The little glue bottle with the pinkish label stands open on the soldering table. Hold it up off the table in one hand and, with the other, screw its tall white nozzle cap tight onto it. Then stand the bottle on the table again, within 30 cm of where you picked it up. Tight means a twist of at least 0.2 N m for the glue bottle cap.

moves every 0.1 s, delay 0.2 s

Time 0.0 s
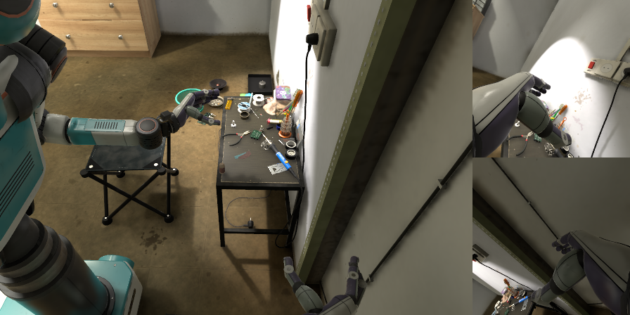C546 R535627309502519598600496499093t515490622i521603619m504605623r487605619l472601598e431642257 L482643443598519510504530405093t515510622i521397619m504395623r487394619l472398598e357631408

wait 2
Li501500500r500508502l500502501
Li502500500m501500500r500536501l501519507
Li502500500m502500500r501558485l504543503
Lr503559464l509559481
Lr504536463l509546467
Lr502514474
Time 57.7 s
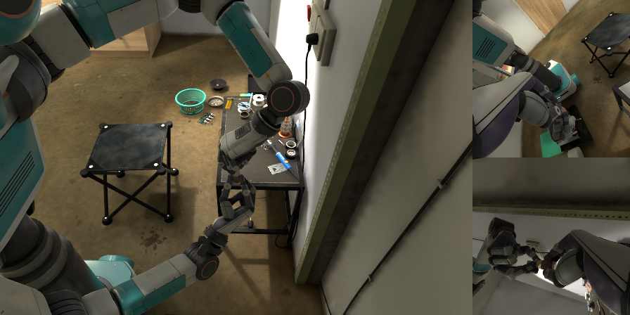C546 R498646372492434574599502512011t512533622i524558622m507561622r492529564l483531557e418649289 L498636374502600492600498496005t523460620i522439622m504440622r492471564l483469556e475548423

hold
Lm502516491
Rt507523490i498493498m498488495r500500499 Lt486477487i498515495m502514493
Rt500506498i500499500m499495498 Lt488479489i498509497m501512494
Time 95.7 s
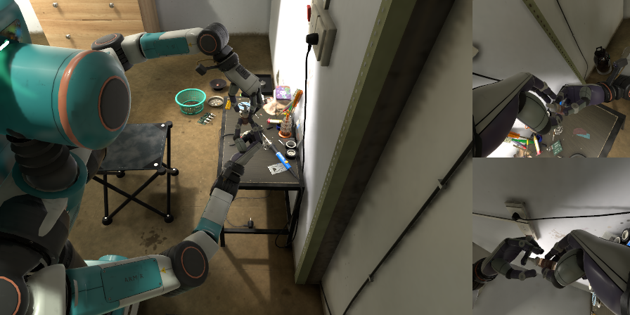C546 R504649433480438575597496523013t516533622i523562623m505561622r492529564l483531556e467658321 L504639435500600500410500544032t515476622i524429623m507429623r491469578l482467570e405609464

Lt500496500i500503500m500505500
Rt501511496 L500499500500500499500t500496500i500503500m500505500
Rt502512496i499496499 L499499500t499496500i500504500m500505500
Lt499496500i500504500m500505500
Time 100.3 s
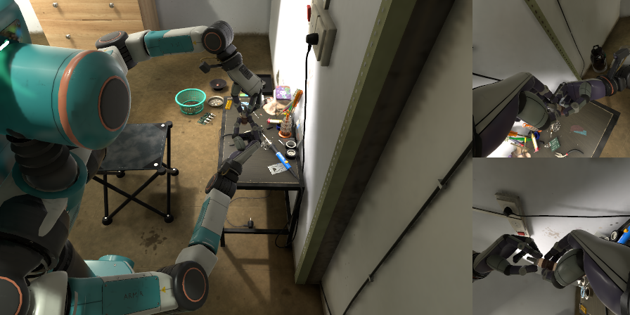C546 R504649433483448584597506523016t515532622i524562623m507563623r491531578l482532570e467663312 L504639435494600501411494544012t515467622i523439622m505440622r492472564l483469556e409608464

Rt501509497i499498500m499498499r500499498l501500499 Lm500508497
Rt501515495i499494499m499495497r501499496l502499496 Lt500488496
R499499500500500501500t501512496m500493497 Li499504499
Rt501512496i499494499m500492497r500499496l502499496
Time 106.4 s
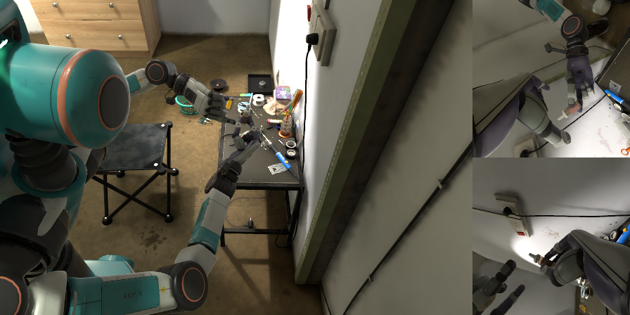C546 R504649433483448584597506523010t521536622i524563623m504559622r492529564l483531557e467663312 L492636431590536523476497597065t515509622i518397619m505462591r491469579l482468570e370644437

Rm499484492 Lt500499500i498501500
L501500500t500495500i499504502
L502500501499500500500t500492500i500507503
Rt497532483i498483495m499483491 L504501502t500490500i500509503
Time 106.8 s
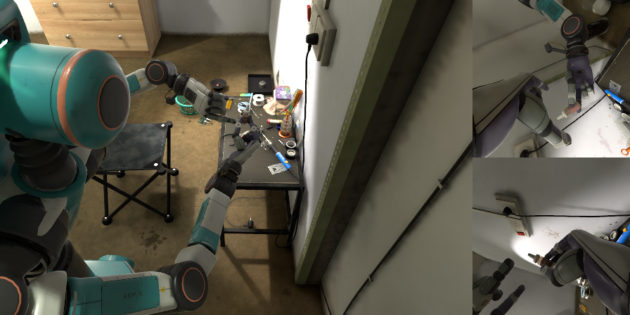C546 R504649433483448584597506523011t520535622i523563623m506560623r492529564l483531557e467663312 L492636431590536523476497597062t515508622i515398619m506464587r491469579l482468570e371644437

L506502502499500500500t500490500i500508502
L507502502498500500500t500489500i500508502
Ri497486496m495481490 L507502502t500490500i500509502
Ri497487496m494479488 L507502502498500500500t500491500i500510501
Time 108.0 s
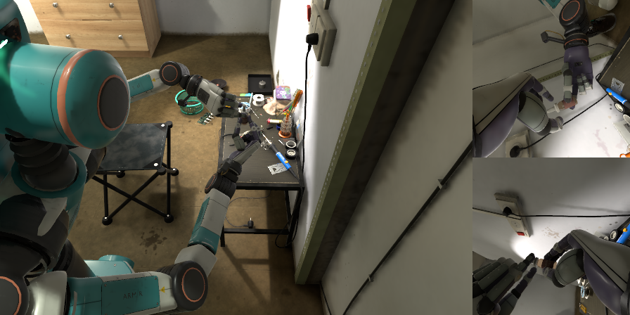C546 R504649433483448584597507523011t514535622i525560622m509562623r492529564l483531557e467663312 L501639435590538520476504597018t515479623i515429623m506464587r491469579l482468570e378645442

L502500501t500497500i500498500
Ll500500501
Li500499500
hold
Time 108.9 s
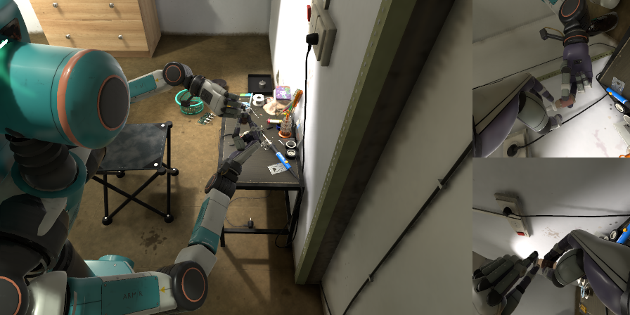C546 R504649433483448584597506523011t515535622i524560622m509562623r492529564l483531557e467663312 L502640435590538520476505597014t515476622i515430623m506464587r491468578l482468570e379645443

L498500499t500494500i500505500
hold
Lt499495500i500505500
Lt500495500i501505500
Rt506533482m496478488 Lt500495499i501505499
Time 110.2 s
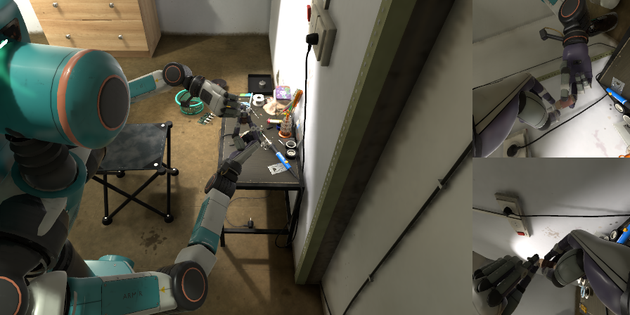C546 R504649433483448584597506524011t516534622i524560622m504561622r492529564l483531557e467663312 L502640435590538520476505597000t515467622i516438622m506465583r492469575l483469566e379645442

Rt504526488i499491498m504489495 Lm500501496r500501496l501501496
Rt501509497i500497499m502496499r500500499 Lm501501496r500501496l500500497
Rt500499500i499500500m499500500r500500499l499500500 Lm501501496r500501496l500500498
Ri499501500m499500499r499500500l500500499 Lm500501496r500501496l500500498
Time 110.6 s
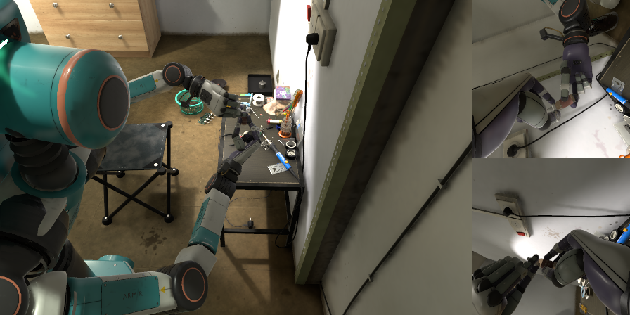C546 R504649433483448583597506523011t516534622i525560622m502560623r492529564l483531557e467663312 L502640435590538520476505597000t515467622i516438622m506467577r492471570l484470560e379645442

Rt500500499m499500499r499500500l501500500 Lm500500496r500500496l500499498
Ri500502500m500501499r500500501l501500500
Rt501498500i500504501m500503500r500500502l500500502
Rt500494499i500507500m500508500r500500503l500500502 Lt502483493m500500498r500500497
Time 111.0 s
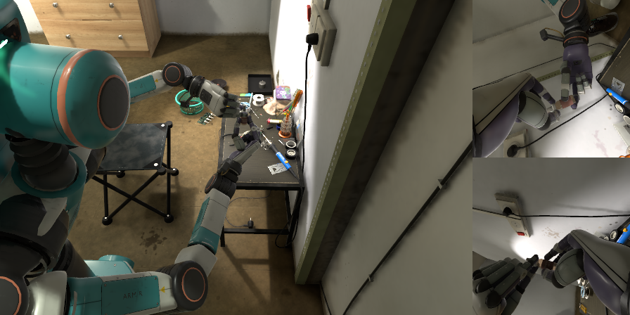C546 R504649433483448584597506523015t515531622i524562623m500562622r492529564l483531556e467663312 L502640435590538520476505597000t515467622i516438622m507468572r492472566l483469557e379645442

Rt500492500i500507500m503510501r500501506l500500508
Rt500496500i500505500m503506501l500501510
Rm504501500l500500506
Ri500500499m503498500r499501503
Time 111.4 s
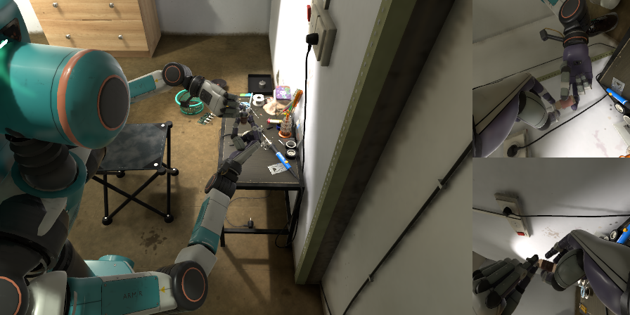C546 R504649433483448584597506523030t515525622i524569624m502571623r492529570l483531561e467663312 L502640435590538520476505597000t515467622i516438622m507468570r492471564l483469556e379645442

R500499500499499499500r499501503l500501502
R500498499496499496500m501499500r499501503
R500497499493500494500m501500500r500501503l500501502
R500498499494500496500l500501502
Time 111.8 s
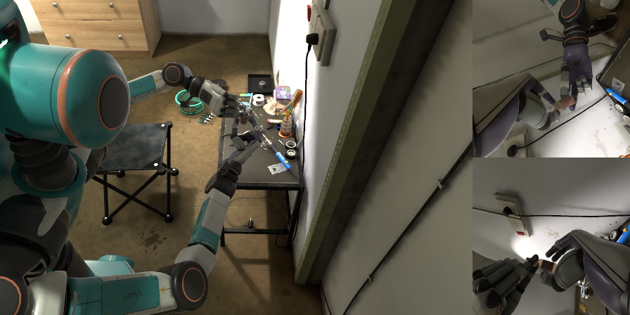C546 R504649433483448584597506524030t515525622i524569623m505570623r492531574l482531566e467663312 L502640435590538520476505597000t515467622i516438622m507468570r492471564l483469556e379645442

Rr500500502l500501502
Rr500500502l500500503
hold
hold
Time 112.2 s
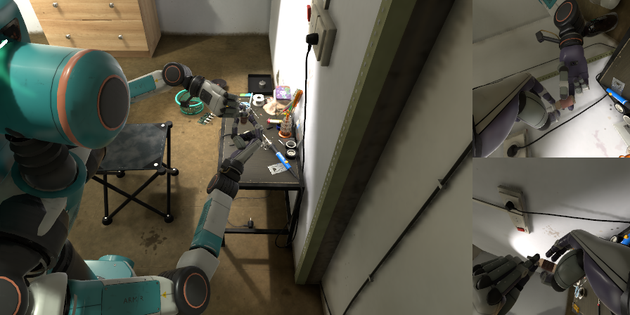C546 R504648433479456587597502524030t515525622i524569623m506570623r491531578l482532570e468663310 L502640435590538520476505597000t515467622i516438622m507468570r492471564l483469556e379645442

R499499500499500501500t500503500i500498500m500496500e503499499
R499499501499500502500t500505500i500497500m500495500e503499499
Rm500495500
Rt500504500i500497500m500495500
Rt500504500i500497500m500495500
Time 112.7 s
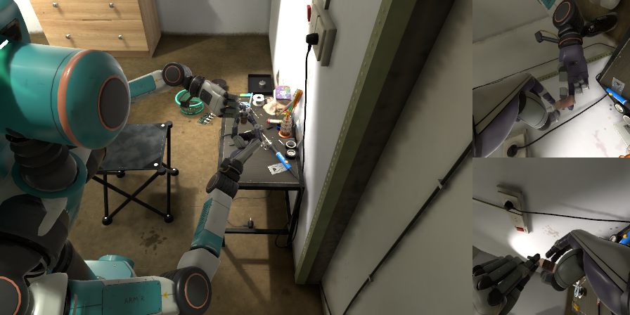C546 R504648433480456588597504524023t515528622i524567623m506566623r492531578l482532570e469663309 L502640435590538520476505597000t515467622i516438622m507468570r492471564l483469556e379645442

R500499500t500504500i500497500m500495500 Lt503484494
Rt499500500i500497500m500499500
Ri500497500
Ri500497499
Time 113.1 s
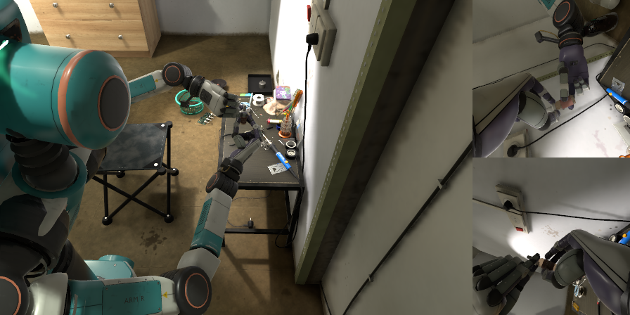C546 R504648433480456588597504524017t515531622i524564623m506562624r492531578l482532570e469663309 L502640435590538520476505597000t515467622i516438622m507468570r492471564l483469556e379645442

Ri500496499
Rt500502499i500501500m500498499
Rt501509497i499499500m500495498r500500498l501500499
Rt502515495i499496499m499492497r500499496l501499497
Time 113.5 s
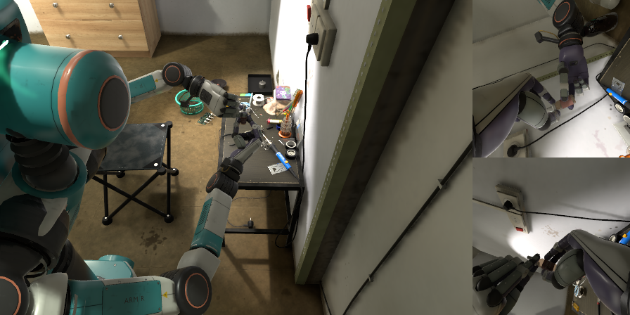C546 R504648433480456588597504524016t515530622i524561622m506562623r492531578l482532570e469663309 L502640435590538520476505597000t515467622i516438622m507468570r492471564l483469556e379645442

Rt502519493i499492498m499490496r500499496l502499496
Rt502521492i498490498m499488495r500499496l502499496
Rt504530486i497485496m499483492r500499496l502500496
Rt504531485i497485495m499483491r500499496l501499496
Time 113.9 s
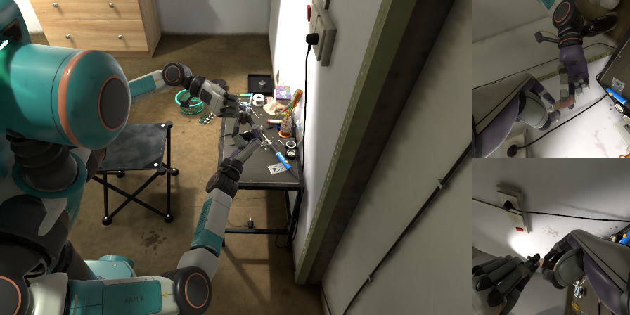C546 R504648433480456588597504524013t515533621i524561622m506561623r492531575l483531567e469663309 L502640435590538520476505597000t515467622i516438622m507468570r492471564l483469556e379645442

Rt504533484i498484495m499482491r500499496l501499496
Rr500499496l501500496
Rr500499496
Rt504533483r500499496l500500498
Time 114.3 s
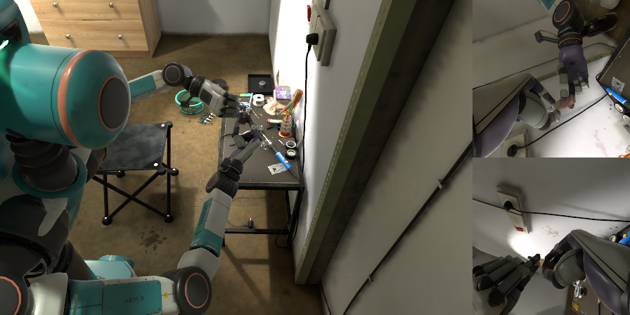C546 R504648433480456588597504524011t515533622i523559622m500559622r492529571l484530561e469663309 L502640435590538520476505597000t516467622i516438622m507468570r492471564l483469556e379645442

Rt503526489i498489497m505485493l500500499
Rt501509497i499496499m502496498r500501500l500500501
Rt500499500i500501500m499500500r500501502
Rm497500499
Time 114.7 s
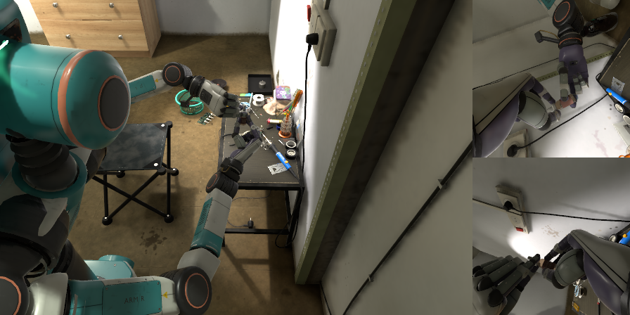C546 R504648433480456588597504524012t515532622i523559622m503559623r492528567l484530558e469663309 L502640435590538520476505597000t516467622i516439622m507468570r492471564l483469556e379645442

Ri500501500m499500499
Rt500500499i500501500m499501499
Rt500498499i500504500m500504500r500500502l500500502
Rt500495500i500510501m502508501r500501503l499501504
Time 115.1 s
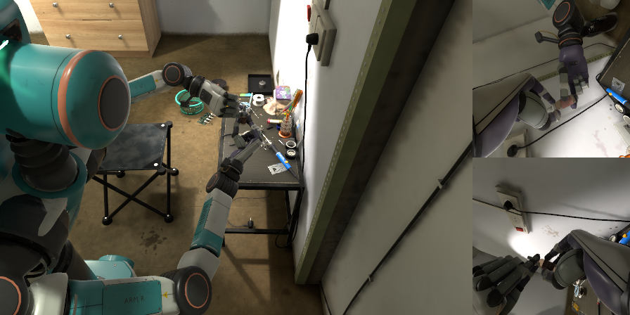C546 R504648433480456588597504524016t515530622i523561623m500560622r492529569l484530560e469663309 L502640435590538520476505597000t516467622i516439622m507468570r492471564l483469556e379645442

Rt500493500i500511500m503510501r499502504l499500505
Ri501507500m504507500r499501505l499501507
Rt500498500i501502500r499501503l500501503
Rm503501500r500501503l500501502
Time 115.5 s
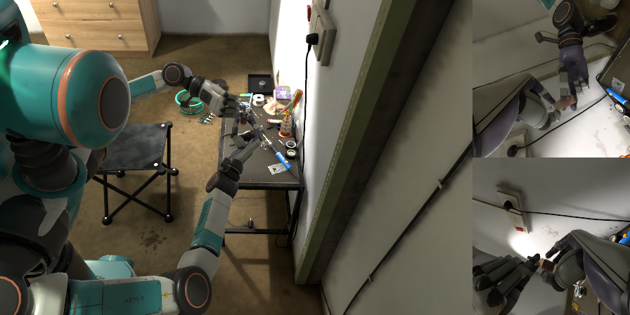C546 R504648433480456588597504524031t515524622i523571623m502569623r492531573l482531564e469663309 L502640435590538520476505597000t516467622i516438622m507468570r492471564l483469556e379645442

Ri500499500l500501502
Rm502500500r500500502l500501504
R500499500499500500500m501500500
R500499499495500499500e502501495
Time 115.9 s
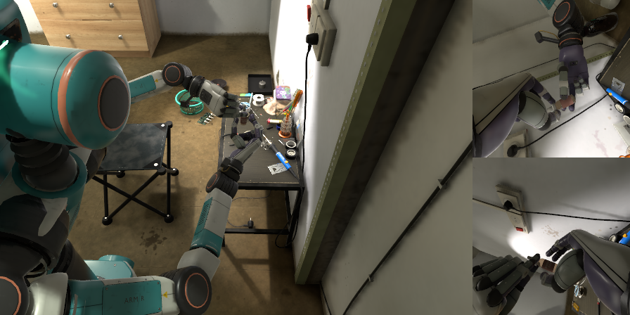C546 R504648433480456588597504524033t515524622i524571623m506571623r491532578l482532569e469663309 L502640435590538520476505597000t516467622i516438622m507468570r492471564l483469556e379645442

R500499499491500499500e504501491
R500498499489500498500e503501491
R499497500488499497500e506498491
R499497499487499497500
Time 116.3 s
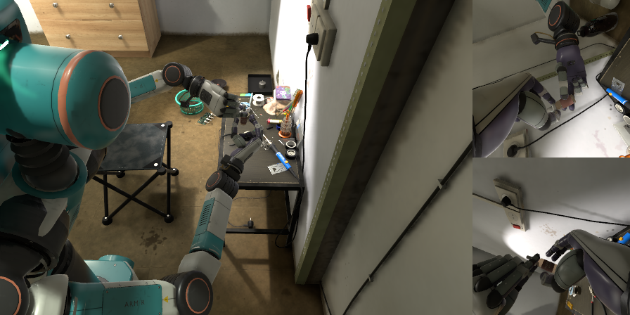C546 R504648433480465591597505523033t515524622i524571623m506571623r491531579l482532570e470663307 L502640435590538520476505597000t516467622i516438622m507468570r492471564l483469556e379645442

R499496500486499497500
R499496500483498497500
R500498500481499496500
R500500499485500497500e528457497
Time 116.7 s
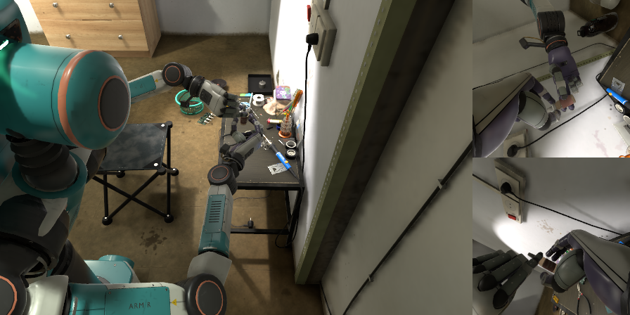C546 R503647433477488597597506524033t515524622i524571623m506571623r491531579l482532570e482651302 L502640435590538520476505597000t516467622i516438622m507468570r492471564l483469556e379645442

R500501500491499499500
R500500500496499500500
hold
hold
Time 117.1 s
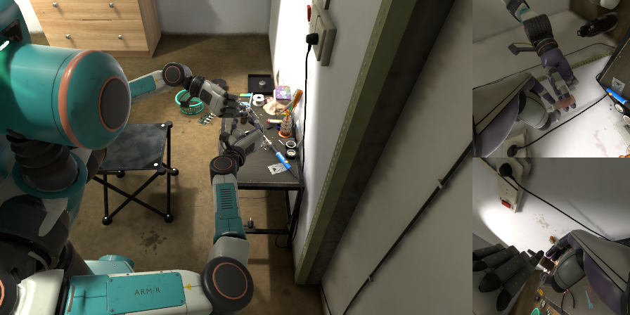C546 R503648433476504597597507524033t515524622i524571623m506571623r491531579l482532570e490639301 L502640435590538520476505597000t516467622i516438622m507468570r492471564l483469556e379645442

hold
R500498500t500502500i500497500m500498500
Rt500505500i500494500m500495500
R500498500i500494500m500495500
Rt500504500i500494500m500495500
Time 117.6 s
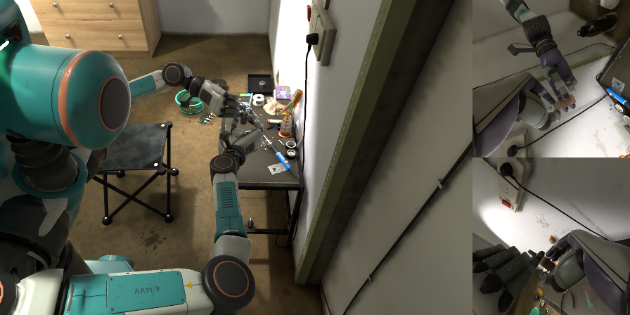C546 R503648433476504597597507524030t515525622i524570623m506570623r491531579l482532570e491638301 L502640435590538520476505597000t516467622i516438622m507468570r492471564l483469556e379645442

Rt500504500i500494499m500495500
Ri500494499m500495500
Rt500504500m500495500
Rt500499500i500502500m500495500
